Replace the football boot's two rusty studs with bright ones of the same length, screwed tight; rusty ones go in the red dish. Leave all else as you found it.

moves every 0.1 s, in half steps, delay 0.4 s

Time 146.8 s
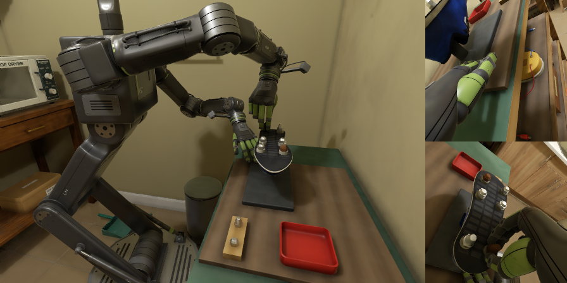C522 R541556427500600499469499405011t516535624i523560625m506560625r490540563l479540557e502487397 L527598454505599485474516595029t556396574i527359601m504346601r482355597l460377585e471568540

R501496496501386498500
R503496497501386498500t498515495m500497498r500501497l500501498
R505496498502384501500
R506496500502384501500i498490497m501500500r500501498l500501498
R504496500501388498500e461512403 Lm501525521
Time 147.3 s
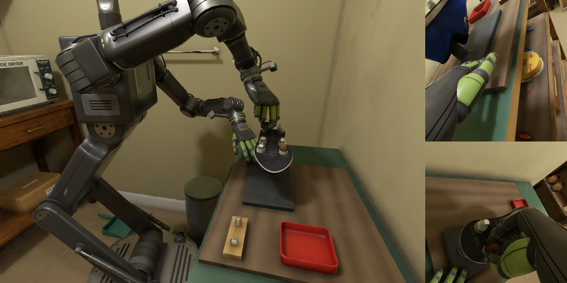C522 R540557426500600499564500423009t517535623i524561625m506556624r490540560l479540554e498479381 L527598454506599485474516595029t556396574i527359601m504346601r482355597l460377585e471568540

R503496499503400499500
R502496501502412501500t501514495r500501499l500501499e468504443
R502496501500420500500 Lm501525521
R500496500501430498500e484506475
R502496501503438499500r499501499
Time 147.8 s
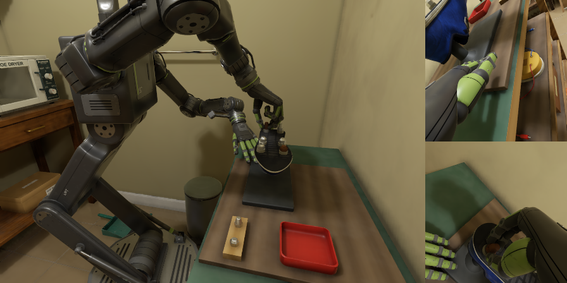C522 R541556426500600499599500517008t514536623i524560625m506557623r490541557l478541552e489480356 L527597454506599485474516595029t556396574i527359601m504346602r482355597l460377585e471567540

R501496503501440498500e500542477 Lm500525521
R501496503501436498500e507572475
R500496500500432500500e513586483 Lm500525520
R500496500500430500500
R499496502500426500500
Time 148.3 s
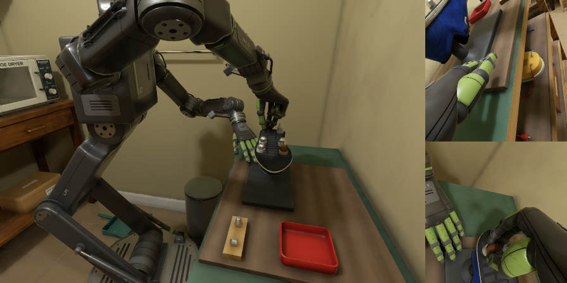C522 R541556426500600500568500573008t514536623i524560625m506557624r490542556l478542551e485485348 L527597454506599485474516595029t556396574i527359601m505346602r482355597l460377585e471568540

R499496502498414499500 Lm500525520
R497498501498404499500t502513495r500501500e541530558
R497498501500394500500
R498498499500386500500
R498498499500384500500e545502615
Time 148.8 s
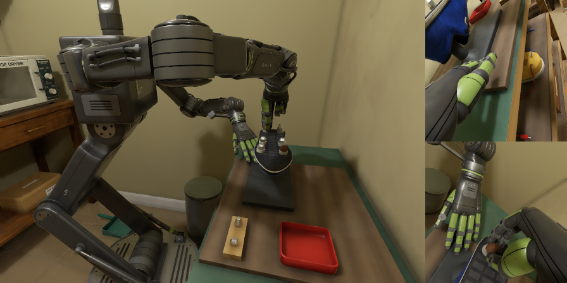C522 R542556426499600500514500599008t514536623i525561625m506557624r490542556l478542551e489501347 L527597454506599484474516595029t556396574i527359601m505347602r482355597l460377585e471568540

R496498499498384499500t503513496i497489496
R496498499498398499500
R497498497498414499500
R497498497498422499500e507472575
R497498497498426499500e500448568
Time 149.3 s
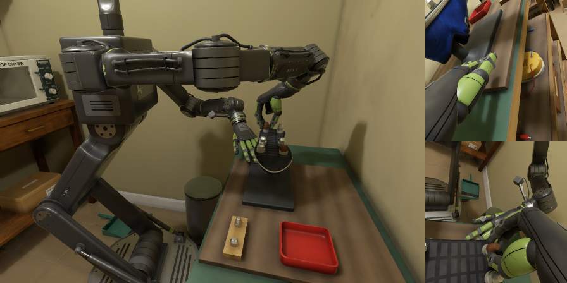C522 R542556427500600500416500554008t514536623i524561625m506557624r490543556l478542551e503506377 L527597454506599484474516595029t556396574i527359600m505347602r482355597l460377585e471568540

R500498496498432499500e495448560
R500498496500452500500
R500498496500480500500
hold
hold
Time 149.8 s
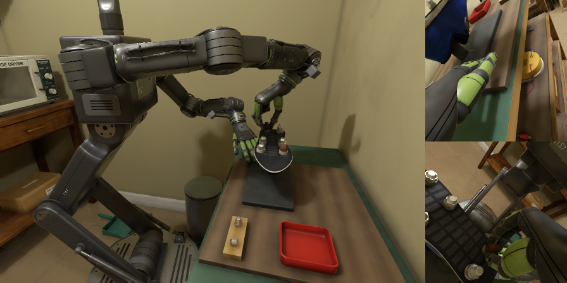C522 R541556427500600500401499483008t515535624i523560625m506557624r490543556l478542551e504498397 L527598454506599485474516595029t556396574i527359600m504346602r482355597l460377585e471568540

R500498496500504500500t502513496i499491497m500499500
R500498496500508500500t501506499i499496499
R500496496500526500500t500499500i500501500m500501500
R500492494501548498500t500497500i500503500m500502500
R500490494501578498500t501496500i500505500m500504500
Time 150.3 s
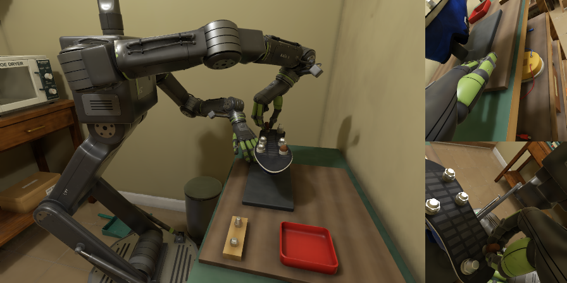C522 R541556427499600500403499474008t515535624i524560625m506557624r490543556l478542551e504498398 L527598454506599485474516595029t556396574i527359600m504346602r482355597l460377585e471568540

R500488496500602500500t501494500i500506500m500506500r500498502l500499501e494490419
R500492496502614501500i500503500m500507500r500499504l501498505e486492393 Lm500526520
R499496497502616501500r501497505l500499503e477506377
R498496499502616501500m500502500r500499506l501498506
R498494499503618499500
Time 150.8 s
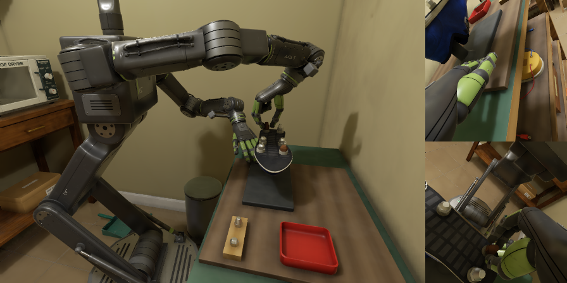C522 R542555427500600499402500518016t514532624i524564625m506562625r490543556l478542551e504498392 L527598454506599485474516595029t556396574i527359600m504346602r482355597l460377585e471568540

R498494499503618499500m500499500r500501503e446472397 Lm500526521
R497496501503614499500t500499500r500500502l500500502e445452422
R497496503504602500500r500500502
R499496504504592500500e460424481
R499496504503578499500 Lm500525521
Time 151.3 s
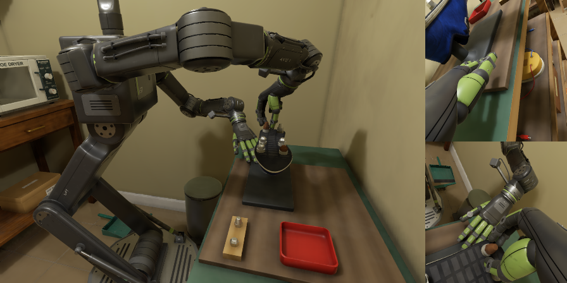C522 R542555426500600498480502598024t515528624i524566625m506567625r490540564l479539558e494494357 L527597454506599485474516595028t556396574i527359600m504347602r482355597l460377585e471568540

R497496503503556499500
R497498501502540501500
R500498500500534500500
R500498500500532500500
R498498499500532500500e487444557 Lm500526521
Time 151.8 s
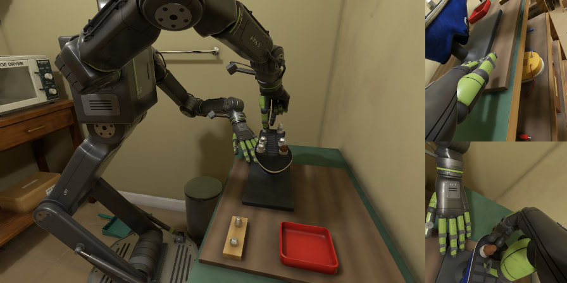C522 R541554426500600500555501584025t515527624i524566625m506567625r490540566l478539559e485474354 L527598454506599485474516595029t556396574i527359600m504346602r482355597l460377585e471567540

R497500501500534500500e492466540
R497500501500536500500e497482525
R500498500500540500500e501492513
R500498500500544500500e506506500
R500500500502546501500e510522489 Li500500499m501526520
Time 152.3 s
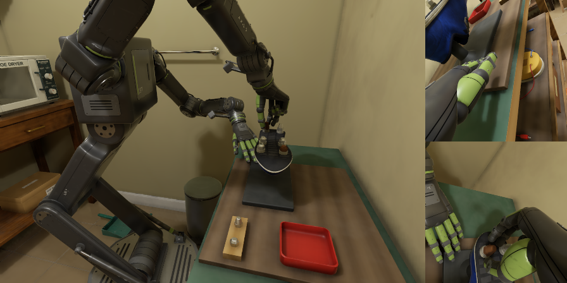C522 R541554426500600499578501562025t515527624i524566625m506567625r490540566l478539559e482460366 L527598454506599484474516595029t556396574i527359600m504346602r482355597l460377585e471568540

R500498500502546501500e516528487
R500498500500558500500e520518509
R500500500500584500500e528514540 Li500496495m501525520
R500502500500604500500e543532552
R500502500499612502500m500501501e547538564
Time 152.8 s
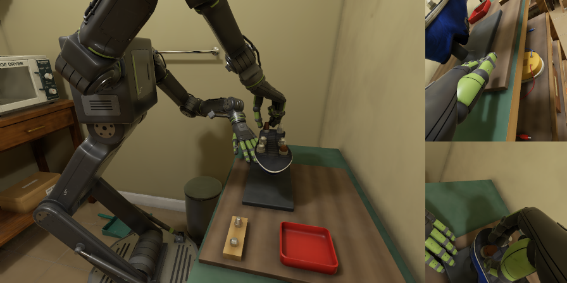C522 R541554426500600500597500526025t515527624i524566625m506567625r490540566l478539559e484463366 L527597454506599484474516595028t556396574i526361602m504347602r482355597l460377585e471568540

R502500501499614502500m500501501e550558561
R499502502500614500500e551578553
R498502499499614502500
R498502499499614502500e524538573
R497502501500612500500 Lm500524520
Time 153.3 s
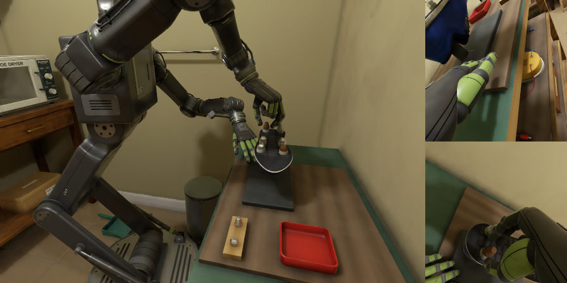C522 R542554427501600500578500438025t515527624i524566625m507567625r490540566l478539559e494472379 L527597454506599485474516595028t556396574i526360601m505347602r482355597l460377585e471568540

R498506499500610500500e516542555
R499510497502598501500
R501508498500572500500
R501504498500544500500
R499500497500518500500 Lm500526521
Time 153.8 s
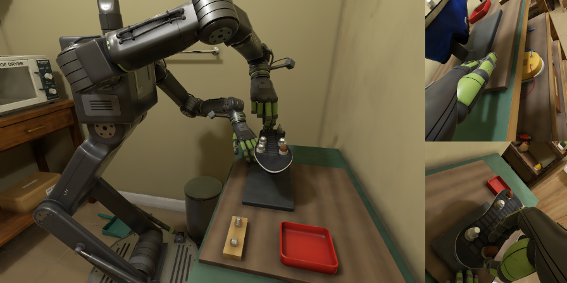C522 R541555427500600499482499402025t515527624i524566625m506567626r490540566l478539559e502486395 L527598454506599485474516595029t556396574i526360601m505346601r482355597l460377585e471568540

hold
hold
Lm500526521
Rt500504500i500496500m500494499
hold
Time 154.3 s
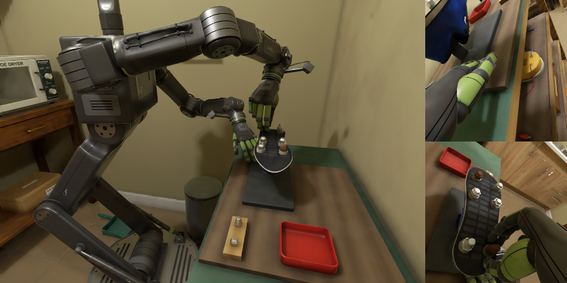C522 R541556427499600499448499415025t515527624i524566625m506567626r490540566l478539559e503491399 L527598454506599485474516595029t556396574i526359601m505346601r482355597l460377585e471568540

R499498497500498500500t500504500i500496500m500495500
Rt500504500i500496500m500496500
R499498497500492500500i500496500
R499500497501482498500t500504500
R498500499501466498500t501504499m500498499e495476496 Lm500527521
R498498499500444500500t501510497i499497499m500496498r500500497l501500498
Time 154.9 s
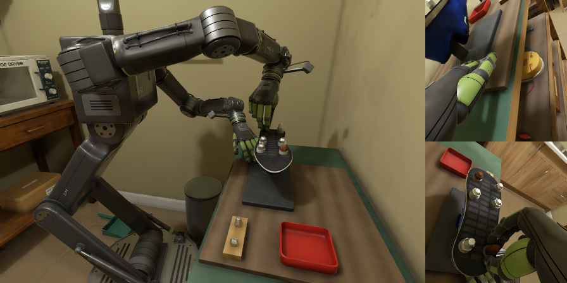C522 R541556427499600499449499414015t515531624i524562625m506561625r490540566l478539559e503491398 L527598454506599485474516595029t556396574i526359601m504346601r482355597l460377585e471568540

R499498497500420500500t501514495i499494497m499494497e489460477
R500498496500400500500r500500497l501501497 Lm500526521
R500498496500390500500t500514495i499492497m500492497r500500497
R501496496500386500500t500515495i498491497l501500498
R501496496500386500500r500500497l500500498e480488410
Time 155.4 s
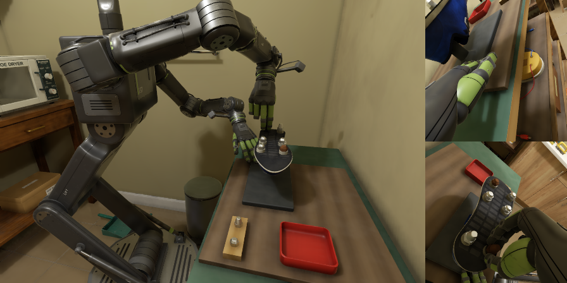C522 R541556427500600500490500400011t516534624i524560625m506559625r490540564l479539558e501484395 L527597454506599485474516595028t556396574i526359601m504347602r482355597l460377585e471568540

R504496500501386498500m500496498r500500497l500500498
R504496500503386499500i498490497m500498499l500500498e468498401
R504496501502384501500t498514495i498489496m501500500r500501497l500501498
R502496501500390500500t499512496i499490497l500501498e462514407 Lm501526521
R500496500501404498500t500514495m500498499l500501498
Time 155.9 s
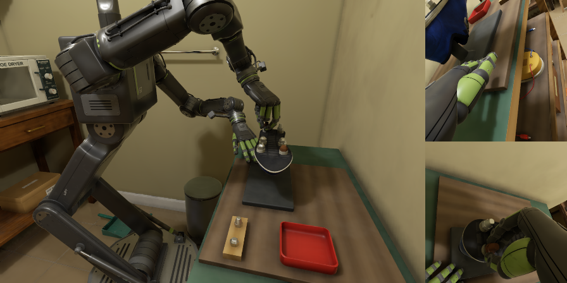C522 R540556426500600499583500444007t517535624i524561625m506553623r490540560l479540554e496479374 L527597454506599485474516595029t556396574i526359601m504347602r482355597l460377585e471568540

R499496502501412498500i498490497r500501499e469502450
R499498502502422501500t500511496i498491497m500498499l500501499
R499496502502432501500t500509497i498492497m500499500r499501499
R499496502501438498500r499501499
R499496502501440498500m500499500r499501499e502548477
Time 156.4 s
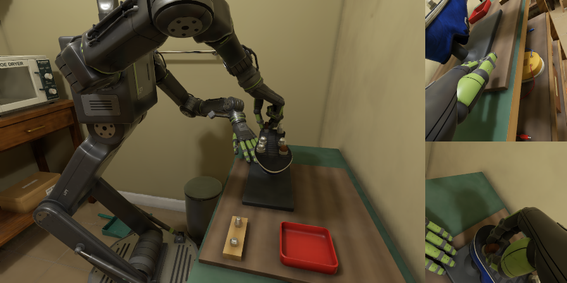C522 R541556426500600499593500537008t515535623i525560625m506555624r490541557l478541552e487480353 L527597454506599485474516595028t556396574i526359600m505347602r482355597l460377585e471568540

R499496502500438500500e507578475
R498496499500432500500
R498496499500430500500r500501500
R498498499498422499500
R498498499498410499500i498491497
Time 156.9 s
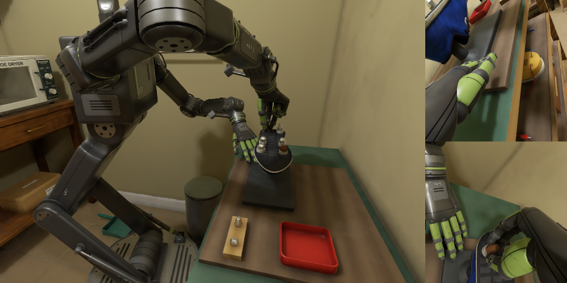C522 R541556426500600500561500579008t514535624i524560625m506556624r490542556l478542551e485487347 L527597454506599485474516595029t556396574i526359600m505347602r482355597l460377585e471568540

R498498499500400500500
R498498499500392500500t501510497i498490497m500497499e549520586
R498498499500386500500t501508498i498491497m500498499
R498498499498382499500e543498620 Lm499526521
R497498497498386499500
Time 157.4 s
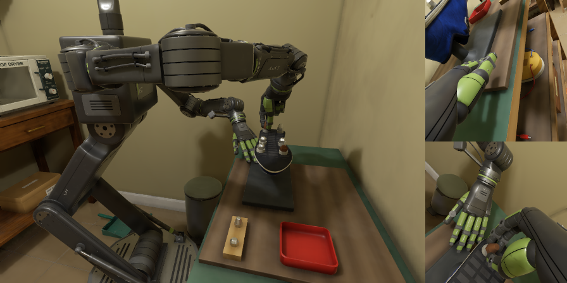C522 R542556426499600500480500598008t514535623i524561625m506557625r490543556l478542551e494506355 L527598454506599485474516595029t556396574i526359600m505347602r482355597l460377585e471568540

R497498497498402499500
R497498497498418499500e513490581
R498498495498426499500e504462570
R500498496498428499500e497448565 Lm500526521
R500498496500434500500t502510497e495456554
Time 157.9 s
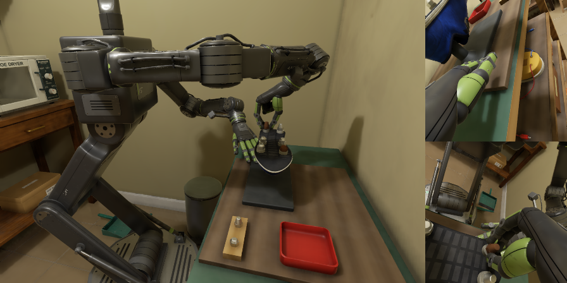C522 R542556427500600500406500533008t514535624i524560625m506556624r490543556l478542551e504506384 L527598454506599484474516595029t556396574i526359600m504346602r482355597l460377585e471568540

R500498496500460500500t502511496i498490497
Rt503513496m500497499
Rt503514495i498489496
Rt503513496
Rt502510497i499492497
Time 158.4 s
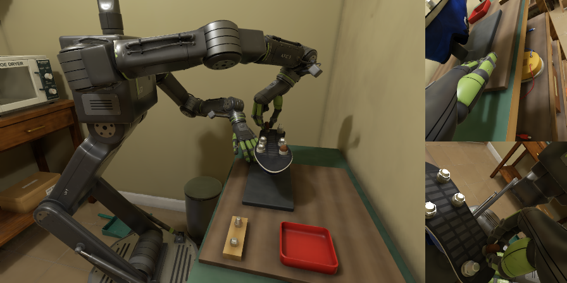C522 R541556427499600500403499475008t514535624i524560625m506556624r490543556l478542551e504497398 L527598454506599485474516595029t556396574i526359600m504346602r482355597l460377585e471568540

Rt501503499i499497499m500499499 Lm501526521
R500498496500508500500t500499500i500501500m500501500
R502496494500528500500t500497500i500503500m500504500
R502494494501550498500t500495500i500505500m500505500
R500492496501578498500t501493500i500507500m500509500r500498503l501498502
R500490496500602500500t501495500i500504500m500508500r500499503l500499503e492494416 Lm500527521
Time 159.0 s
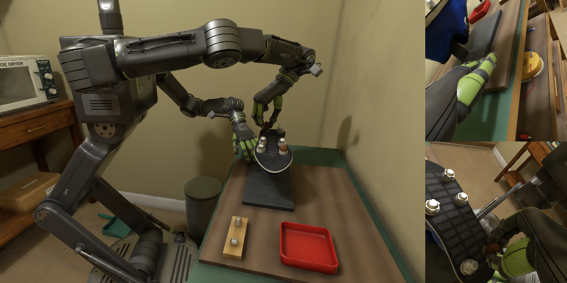C522 R541556427499600499403499476010t513534624i524561625m506557624r490543556l478542551e504497398 L527598454506599485474516595029t556396574i526359600m504346602r482355597l460377585e471568540

R500492496502612501500t501497501r500498506l501498506e483496389
R497496497502614501500m500501501l500499504e474506373
R496496499503616499500r500500502 Lm500526521
R498496499503616499500r500500502l500500502
R498494499504616500500r500500502e446470399
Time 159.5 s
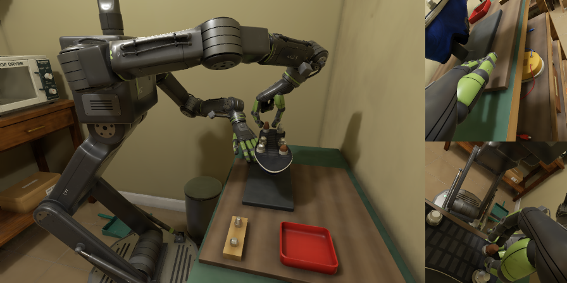C522 R542554426500600499413501549026t514527624i524567625m506568625r490542559l478540554e503497381 L527597454506599484474517595029t556396574i526359600m505347602r482355597l460377585e471568540

R497496501504614500500
R497496501504604500500r500500502l501500502e453440453
R497496503503592499500 Li500500499
R499496504503578499500
R499498504503556499500r500499501e481422529
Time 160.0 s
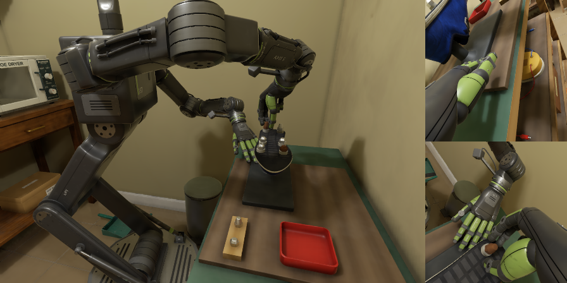C522 R541554426500600498500502600025t514527625i524567625m506567626r490541564l478540558e491491353 L527597454506599484474516595029t556396574i526359600m504347602r482355597l460377585e471568540

R497498501502540501500 Li501496495
R497498501500534500500
R500498500500534500500
R500498500500534500500e490450552
R498500499499534502500e493474530
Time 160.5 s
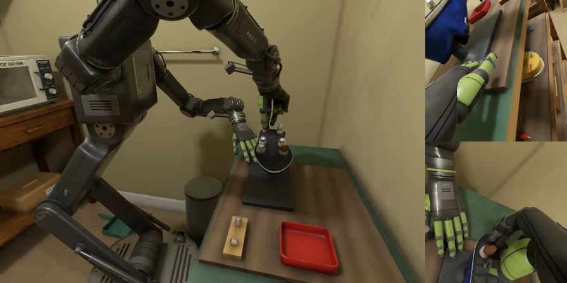C522 R541554426500600500561500580025t514527625i524567625m506567626r490540566l479539560e484471356 L527597454506599485474516595028t556396574i526361602m504347602r482355597l460377585e471568540

R498500499501536503500e496484522
R498500499500540500500e501492513
R497498501500544500500e507508498
R501496503501546498500e511522487
R502498501501546498500e516528487
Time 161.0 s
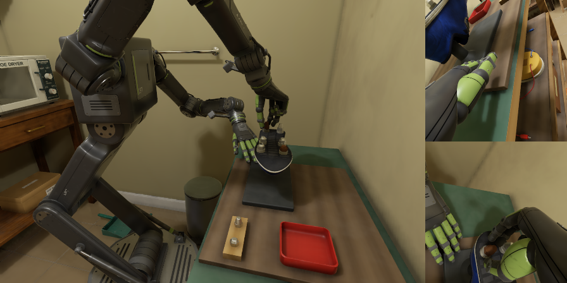C522 R541554426499600500583501556025t514527625i524567625m506567626r490540566l479539560e481459367 L527597454506599485474516595028t556396574i527360601m504347602r482355597l460377585e471568540

R501500498500560500500
R500500500502588501500e530514541
R500502500500606500500e543534550
R500504500499612502500m500501500e547540564 Lm501526521
R500502500501614503500e551560559
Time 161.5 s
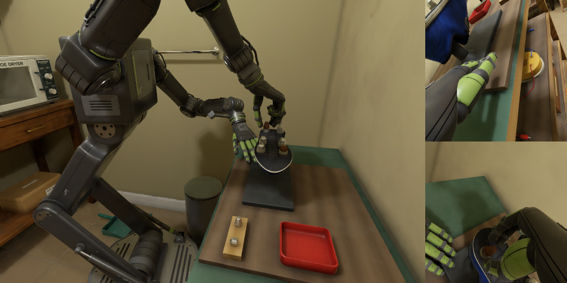C522 R541554426500600500599500513025t514527625i524567625m506567626r490540566l479539560e485463367 L527597454506599485474516595028t556396574i527359601m504347602r482355597l460377585e471568540

R499500502500614500500e551576553
R498502499499614502500
R498502499501612503500e522534572
R497502501499612502500
R498506499500612500500
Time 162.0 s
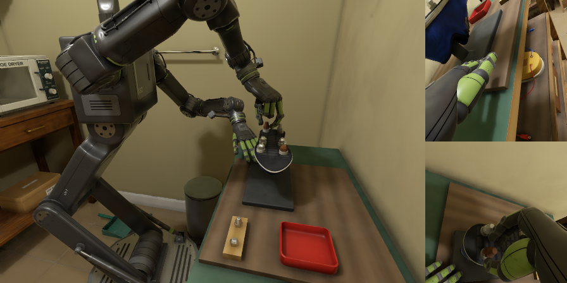C522 R542554427501600500561499421026t514527625i524567625m506567626r490540566l479539560e497477382 L527597454506599485474516595029t556396574i527359601m505347602r482355597l460377585e471568540

R498510499500596500500
R501508498500568500500 Lm500526521
R501504498500540500500
R499500497
hold
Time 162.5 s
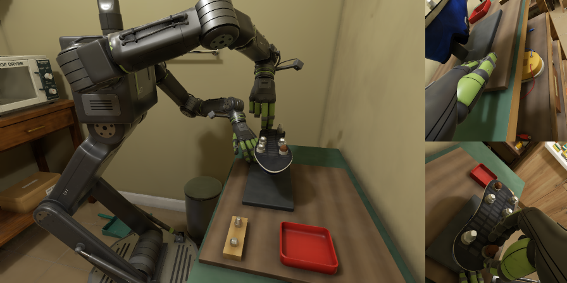C522 R541555427500600499464499407026t514527625i524567625m506567626r490540566l479539560e503489397 L527598454506599485474516595029t556396574i527359601m505346602r482355597l460377585e471568540

R499498497501500498500
hold
hold
Rt501506500i500495500m500494500
R499498497500498500500
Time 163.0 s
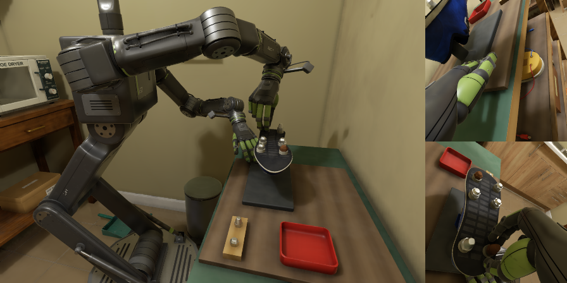C522 R541556427500600499448499415026t514527625i524567625m506567626r490540566l479539560e503491398 L527598454506599485474516595029t556396574i527359601m504346602r482355597l460377585e471568540

R499498497500496500500t500506500i500495500m500494500
R499500497502494501500t500505500i500495500m500495500
R499500497502488501500t500506498i500498499m500498499
R499498497500476500500t501513495i499495498m500495497r500500497l500500498e496480500
R499498497498452499500t502519493i498493497m500492496e491466497
R499498497498430499500t502519493m500492496r500500497l501500497
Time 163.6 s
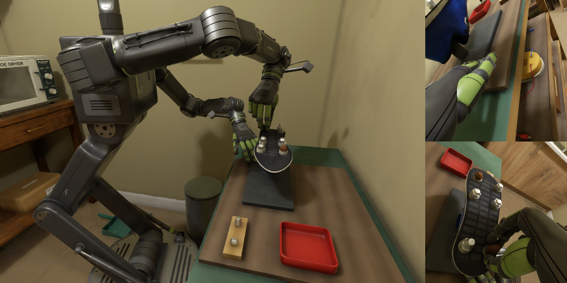C522 R541556427500600499449499414015t515532625i524562625m506562626r490540566l479539560e503491398 L527598454506599485474516595029t556396574i527359601m504346602r482355597l460377585e471568540

R500498496500410500500i499492497m499491495r500500497 Lm500527521
R500498494502396501500t501519493i499491497m499490496l501501498
R500496494501390498500t500519493r500500497l500500498
R501496496501390498500m500493497r500500497l500500498
R503496497500388500500
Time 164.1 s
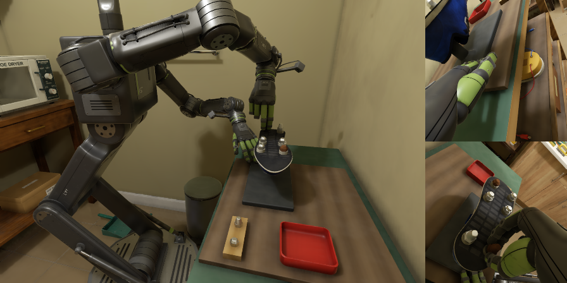C522 R541556427500600499491499400010t516535624i523560625m506560625r490540563l479539557e501483394 L527598454506599485474516595029t556396574i527359600m504346602r482355597l460377585e471568540

R505496498500388500500t499520493i498489497m501496498r500501497l500501498 Lm501526520
R503496497501388498500
R503496497503390499500e462508401
R503498499502394501500t500519493i498490496r500501499l500501498 Lm501525520
R503498499502398501500t499515495i498492497m500497499e464510431
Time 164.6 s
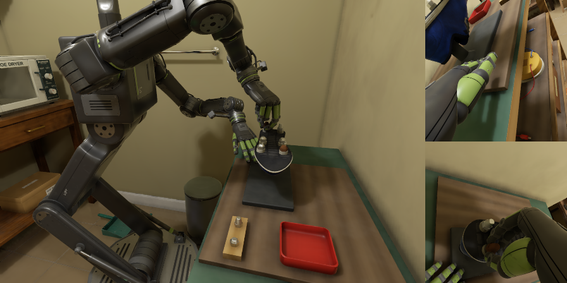C522 R541556427499600499575500434008t516535624i524560625m505556624r490540559l479540554e497478377 L527597454506599485474516595028t556396574i527359600m504347602r482355597l460377585e471568540

R503496499503412499500t499513495i498493497m500498499r500501499e470500455
R500496500501428498500t499512496i498492497r500501499
R502496501501438498500
R502496501501438498500i499491497r499502499e498546471 Lm500524520
R502496501501436498500t500510497i499492498m500498500e504580467
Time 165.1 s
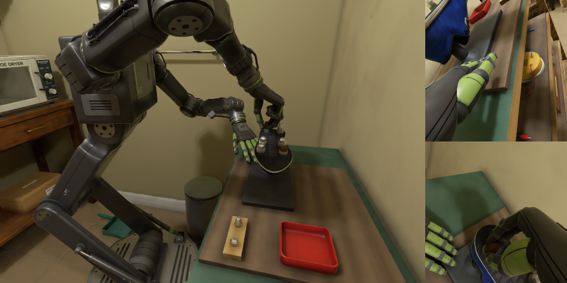C522 R541556426499600500593501537008t515535624i524561625m506557624r490541557l478541551e486480352 L527597454506599484474517595028t556396574i527359600m504347602r482355597l460377585e471568540

R502496501500434500500t500512496m500498499e513596481
R500496500500432500500t500514495i498491497m500497498e517596495
R500500500498422499500e525596518
R500502500498408499500t501513496
R500502500500398500500m500496499
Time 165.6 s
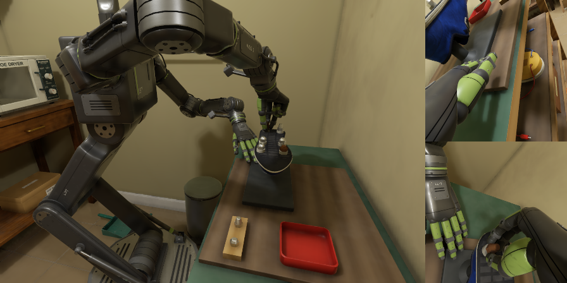C522 R541556426500600500555500584009t515535624i524560625m506557625r490543556l478542551e486495345 L527598454506599485474516595029t556396574i527359600m504346602r482355597l460377585e471568540

R500496500500390500500t502515495i498490496m500494498
R499498502500404500500
R497496501500434500500e528494563
R496494499500462500500t502514495m500495498
R499494497499484497500 Lm500526520
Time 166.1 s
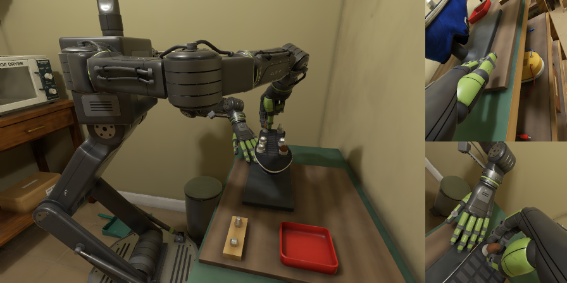C522 R542556426499600500475500597008t514536624i524561625m506558625r490543556l478542551e496512359 L527598454506599485474516595029t556396574i527359600m504346602r482355597l460377585e471568540

Rt502509497i499493498m500498499e501492503
R501496498
hold
Lm501526521
hold
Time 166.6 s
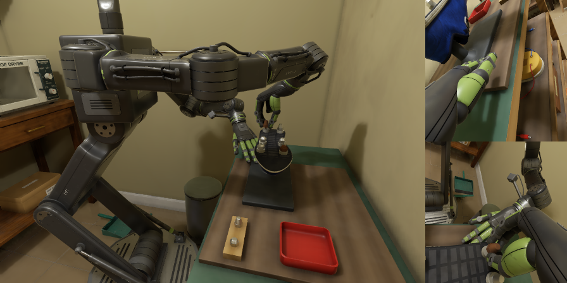C522 R541555426500600500435500576008t514536624i523560625m506557624r490543556l478542551e500510368 L527597454506599485474516595029t556396574i527359600m504347602r482355597l460377585e471567540

hold
Rt501510497i498492497 Li500500499
R498500499 Lm500526521
Ri498491497
R498498499t502511496 Li500496495
hold
Rt502512496m500497499
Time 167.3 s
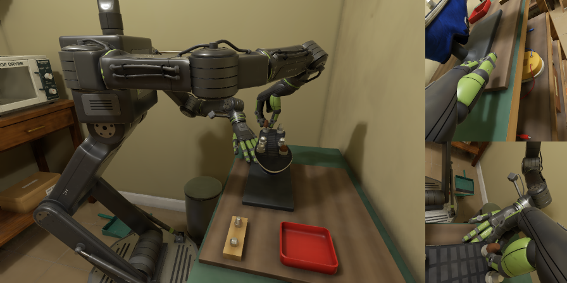C522 R542555426500600500436500577009t514535624i524561625m506558625r490543556l478542551e500510368 L527598454506599485474516595028t556396574i526361602m505347602r482355597l460377585e471567540

hold
R498490499i499490497 Lm500525521
R500482496
R499470480499506497500
R501464456498512493500
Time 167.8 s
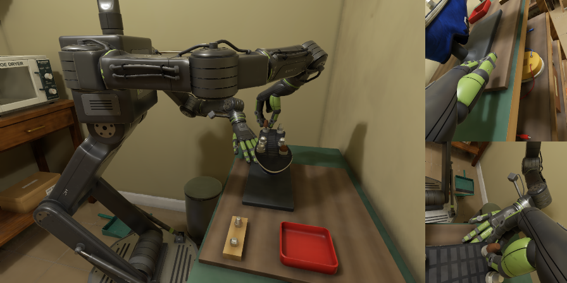C522 R541555426500600500436500577009t514536624i523561625m506558625r490543556l478542551e500510368 L527598454506599485474516595028t556396574i526360601m504347602r482355597l460377585e471567540

R501470422498518489500e468480431
R503482394497524484500e450484409
R504490380496528482500e439494405
R504494374497530480500e431498409
R504494374499530478500e427502415
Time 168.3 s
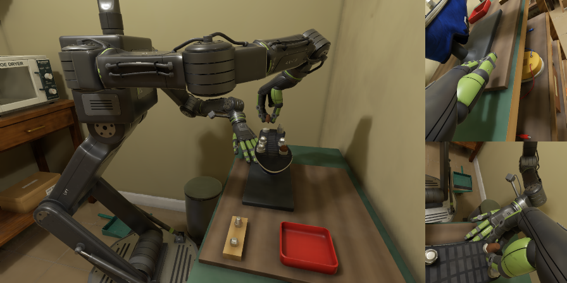C522 R542548417505600498442504582008t514536624i525560625m506558625r490543556l478542551e496506358 L527598454506599485474516595029t556396574i526360601m504346601r482355597l460377585e471568540

R505492376499530478500e423504425
R506494374501530479500t503514495i497489496m500496498e424502436 Le510498489
R504500378502528477500t503516495i497488496m500495498
R503516388502528477500i497488495
R504534403503526475500t503517494
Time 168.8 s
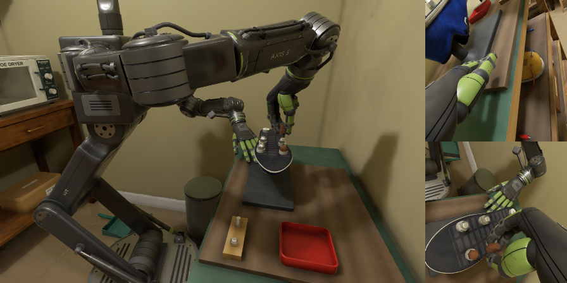C522 R544546382523597492470515594008t514536624i525560625m506558625r490543556l478542551e477505334 L527597454506599485474516595028t556396574i526360601m504347602r482355597l460377585e471567540

R502570420501524473500t503516494
R501594439502524471500t503515495i498489496m500497499 Lm501525520
R500604449504522472500
R499600455503518474500e454520485
R501576468503514480500 Lm501525520
